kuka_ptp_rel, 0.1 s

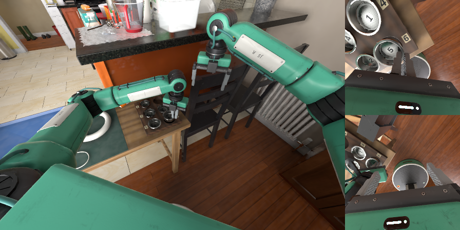R joints 91 11 -72 80 -92 108 -110, 613 17 251, 0 0 -100, 0 -100 0, 110. L joints 68 34 -70 103 73 -102 62, 570 146 63, 0 3 -100, -4 -100 -3, 6. Torso joints 550. Camera 132 24 560, 65 20 -74, 29 -96 0

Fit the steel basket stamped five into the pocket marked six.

L: PTP_REL {A1 -0.20, A2 0.02, A3 -0.09, A4 0.00, A5 -0.20, A6 0.18, A7 -0.02}
L: GRIP(0.0)
